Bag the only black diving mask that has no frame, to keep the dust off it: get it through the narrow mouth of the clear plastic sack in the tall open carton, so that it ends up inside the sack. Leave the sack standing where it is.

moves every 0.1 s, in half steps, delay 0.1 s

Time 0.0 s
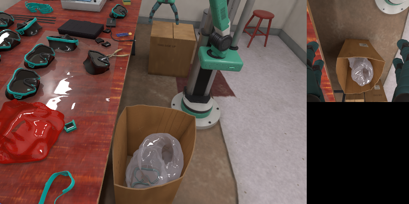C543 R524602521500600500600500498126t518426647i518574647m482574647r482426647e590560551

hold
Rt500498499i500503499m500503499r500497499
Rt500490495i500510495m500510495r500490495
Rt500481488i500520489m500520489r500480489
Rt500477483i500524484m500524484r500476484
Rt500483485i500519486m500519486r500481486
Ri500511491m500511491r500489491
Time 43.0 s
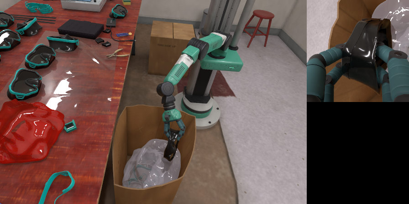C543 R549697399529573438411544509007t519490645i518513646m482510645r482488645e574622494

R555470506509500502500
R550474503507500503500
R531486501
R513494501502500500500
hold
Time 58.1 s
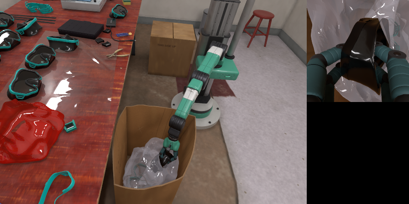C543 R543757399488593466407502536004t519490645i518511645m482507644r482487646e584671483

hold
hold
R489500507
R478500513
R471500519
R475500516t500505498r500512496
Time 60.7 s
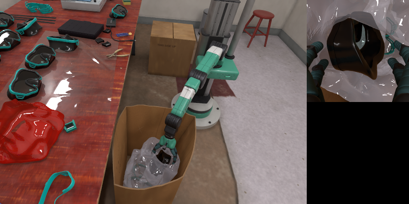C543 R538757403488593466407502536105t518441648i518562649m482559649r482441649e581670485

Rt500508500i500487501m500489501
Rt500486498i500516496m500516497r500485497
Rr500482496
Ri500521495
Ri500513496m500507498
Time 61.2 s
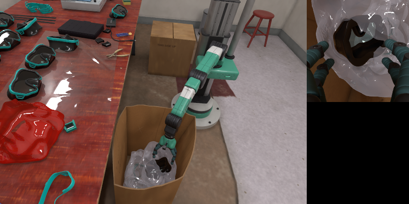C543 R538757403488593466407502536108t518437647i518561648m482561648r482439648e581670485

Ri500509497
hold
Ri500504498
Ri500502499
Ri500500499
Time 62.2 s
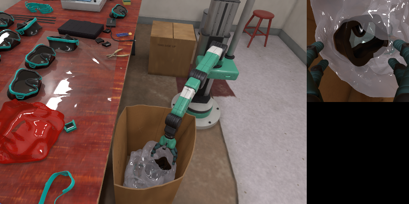C543 R538757403488593466407502536115t518435647i518566646m482565647r482436647e581670485

hold
R500482502t500503500i500496500m500497500r500504500
R501462504500498500500t500512500i500488500m500488500r500512500
R505444505502496498500i500488500r500512500
R511442504503494497500t500509500i500488500m500489500r500512500
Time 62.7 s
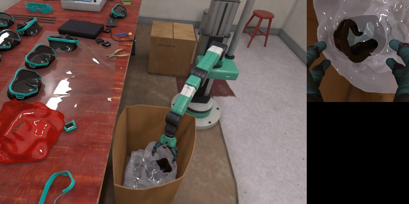C543 R538751403489593466406502535095t518445647i518555647m482556647r482445647e580663485

R518442500505492495500t500505500i500495500m500491500r500505500
R522444499505488493500t500504500i500495500m500495500r500505500
R522452499505488493500t500505500i500496500m500496500r500504500
R520460497505488495500t500498500i500494500m500495500r500506500
R514476499t500503500i500487499m500487499r500513499
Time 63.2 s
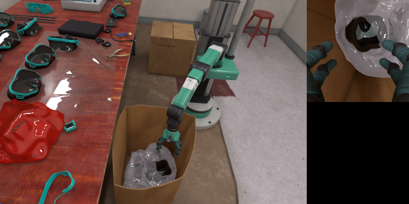C543 R543739403496595469404505527080t518451647i518547646m482547647r482454647e581655485

Rt500499500i500498500m500499500r500501500
Rt500508500i500493500m500494500r500506500
R500502500t500502500i500506500m500506500r500494500
Ri500505500
hold
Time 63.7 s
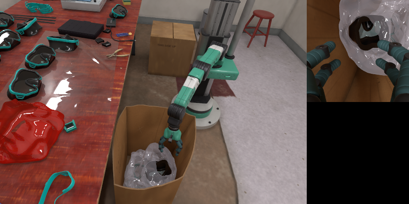C543 R544737403497595469403505526073t518454647i518544646m482544647r482456646e582655485

hold
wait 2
R500500500500498500500t500499500i500501500m500501500r500499500
R499504504503488503500t500488500i500512500m500512500r500488500
R496508509506474507500
R493514516509458512500
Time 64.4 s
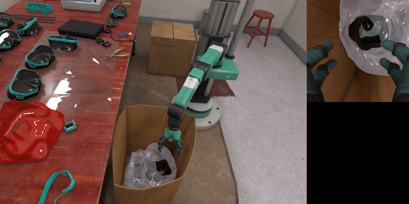C543 R544738404497596471402503518094t518445647i518554647m482554647r482446647e581656485

R492516518511446514500m500504500r500496500
R491520523514438517500
R491522523515436519500
R491520523515436519500
R493520522514436517500
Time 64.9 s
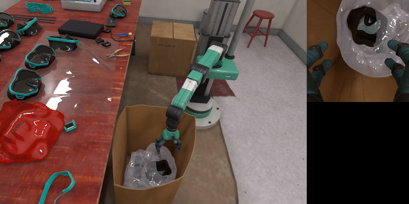C543 R541743409496598480406489469099t518442647i518558646m482558647r482442646e581661485

R493520524514436517500
R491518525514436517500
R491518523513436520500
R492520520512440518500
R496516517511452514500
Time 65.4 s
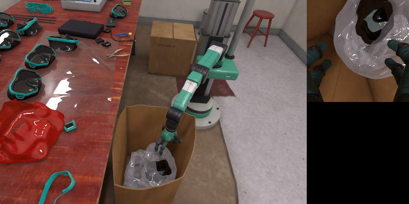C543 R539747415490599487437483424099t518442647i518558646m482558647r482442646e581660485

R497510513509466510500
R497504507503482505500
hold
hold
R500500500500500500500
hold
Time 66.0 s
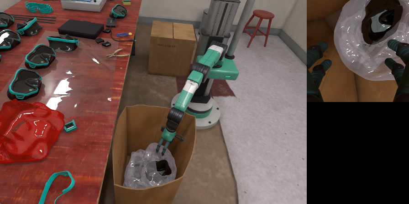C543 R539749417487599489450484415099t518442647i518558646m482558647r482442646e582658484

R498504502502496502500t500491500i500509500m500509500r500491500
R495510505502490502500
R490520510505480503500
R487528515507472503500i500503500
R487534515507468505500
R487536513507470503500
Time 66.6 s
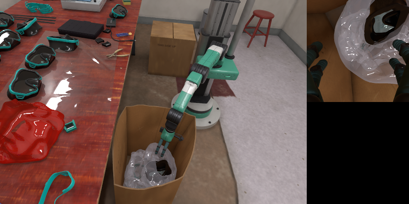C543 R537753419487599490463486408118t518433647i518567646m482567647r482433647e580662485

R488534509505478503500
R493536506502486502500
R497534505500492502500
R498534502
R498532500
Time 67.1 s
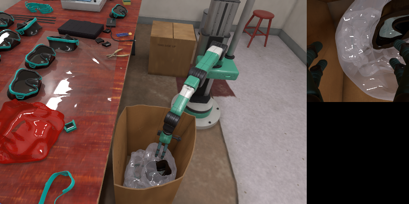C543 R535761421487599491478488403118t518433647i518567647m482567647r482433647e579669485

R500532500
R500526500500500500500
R500514500
hold
hold
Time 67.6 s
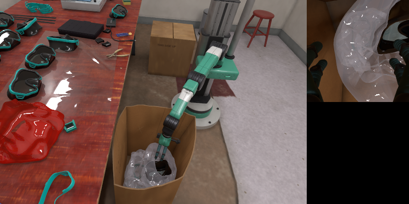C543 R535767421487599491478488403118t518433647i518567647m482567647r482433647e579675486

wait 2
Rt500512500i500489500m500489500r500511500
Rt500514500i500488500m500488500r500512500
Ri500488500m500488500r500512500
Rt500505500i500488500m500489500r500512500
Rt500503500i500488500m500488500r500512500
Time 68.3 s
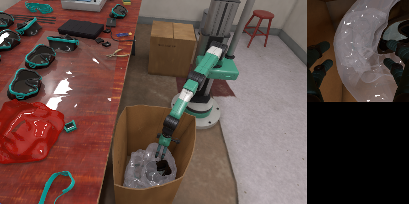C543 R535767421487599491478488403090t518447647i518553647m482553647r482447647e579675486

Rt500503500i500488500m500488500r500512500
Rt500506500i500488500m500488500r500512500
Rt500508500i500488500m500488500r500512500
Rt500509500i500495500m500495500r500505500
Rt500509500i500495500m500495500r500505500
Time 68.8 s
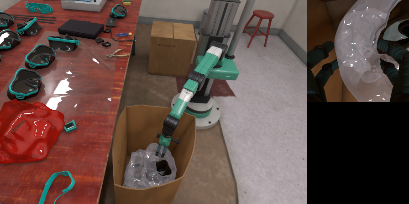C543 R535767421487599491478488403065t518456647i518536647m482537647r482463647e579675486

Rt500511500i500496500m500495500r500505500
Rt500503500i500493499m500492499r500508499
Rt500512498i500478495m500478495r500522495
Rt500521494i500466489m500466489r500533489
Rt500524493i500466487m500465487r500535487
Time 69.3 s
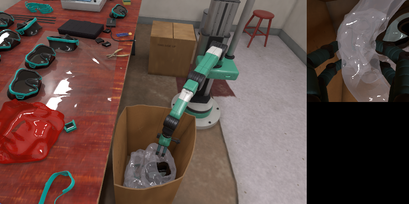C543 R535767421487599491478488403034t518470645i518520644m482521644r482480644e579675486

Rt500522493i500473489m500472489r500528488
Rt500516496i500481494m500480493r500522491
Rt500513497m500480493r500522491
Rt500513496i500485494m500479491r500523490
Rt500512496i500483492m500477489r500525488
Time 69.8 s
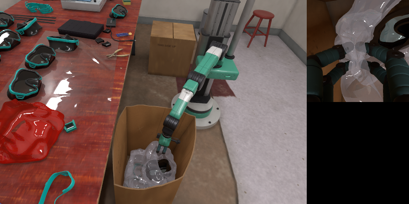C543 R535767421487599491478488403000t518487642i518503640m482509642r482490643e579675486

Rt501513495i500482491m500476488r500525487
hold
Rt500514494i500481490m500476488r500526486
Rt500514494i500480490r500527486
Rm500476487r500527485
Rt500515494i500480489m500475487r500528485
R500494500r500528484
R504478501t500516493i500479488
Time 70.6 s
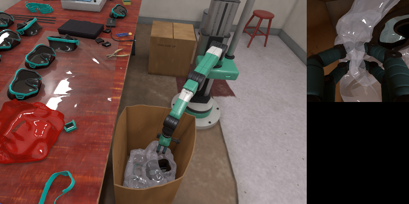C543 R535767421487599491478488403000t518487644i518503642m482507644r482491645e579675486

R506460501m500474486
R508446500t500517492r500529483
R508444500i500478487m500474485
R508442500
R510444500
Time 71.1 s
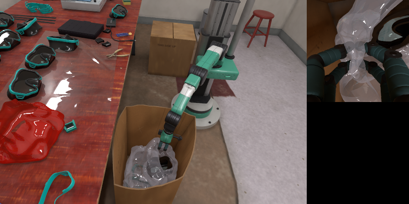C543 R537756421487599491478488403000t518488644i518503642m482506644r482491646e580661485

R510444500
R510446500
R508448500
R506456501
R504472501
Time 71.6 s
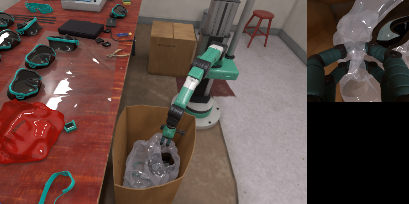C543 R538743421486599491478488403000t518488644i518503642m482506644r482491646e582650486

hold
hold
hold
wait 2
R492482500
R484466500
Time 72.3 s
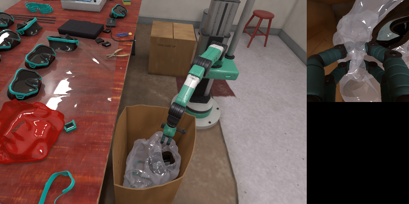C543 R539742421487599491478488403000t518488644i518503642m482506644r482491646e582649486

R477454499498500498500
R478454501
R476452501498502500500
R478452501498502500500
R475450500496500501500
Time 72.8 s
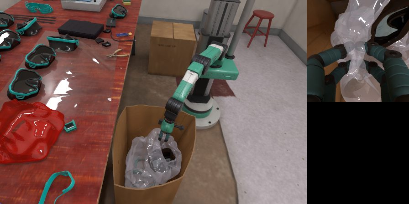C543 R534732421487599490478487403000t518488644i518503642m482506644r482491646e579646488

R478454501
R478456501498500500500
R482462500
R486474501
hold
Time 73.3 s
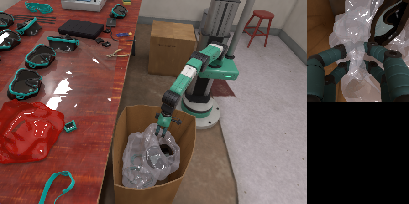C543 R528722421488598488478485404000t518488644i518503642m482506644r482491646e577644490

R500498500
hold
hold
hold
hold
R502496502495500495500
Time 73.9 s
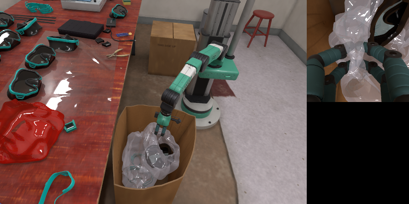C543 R528721421488598488478485404000t518488644i518503642m482506644r482491646e577645490

R505494503491500488500
R506490507486498476500
R508490508483498469500
R509488510480496466500m500474485
R512488509479496464500
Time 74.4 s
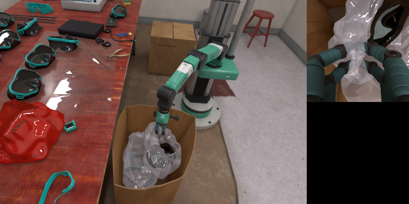C543 R530720422504598478476480405000t518488644i518503642m482506644r482491646e572642495

R512488509479496464500
R512490509479498464500
R510490510479498464500
R512490508479496464500
R510490508479496464500
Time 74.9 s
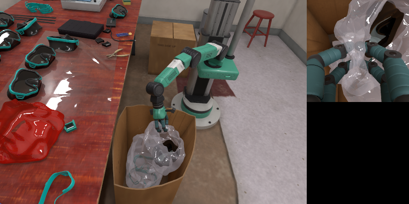C543 R534717423532587463472472408000t518487644i518502642m482506644r482491646e564646500

R512492508482496465500
R508492506484496473500
R507494505487498480500
R503494503493500487500
hold
